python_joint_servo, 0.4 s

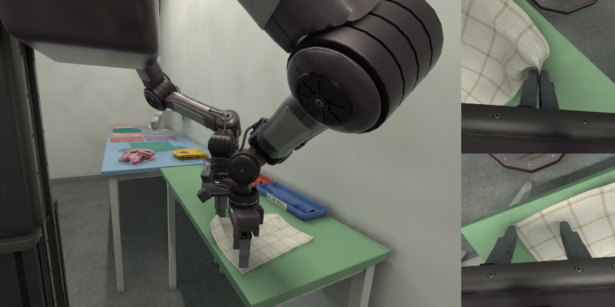R joints 41 26 -90 90 -63 -43 -22, 307 -57 27, -1 1 -100, 26 97 0, 57. L joints 29 34 -71 93 -68 -48 -14, 328 114 41, 0 0 -100, -58 82 0, 3. Torso joints 872. Base. Camera 70 -486 365, 42 88 -21, 91 -42 3
right.servo_j([0.713, 0.447, -1.575, 1.563, -1.092, -0.742, -0.386])
right.gripper.move(0.057)
left.servo_j([0.513, 0.591, -1.233, 1.625, -1.181, -0.835, -0.253])
left.gripper.move(0.003)
torso.move(0.872)
base.move(0.000, 0.000, 0.000)

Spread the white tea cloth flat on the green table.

right.servo_j([0.705, 0.433, -1.590, 1.520, -1.045, -0.734, -0.426])
left.gripper.move(0.005)
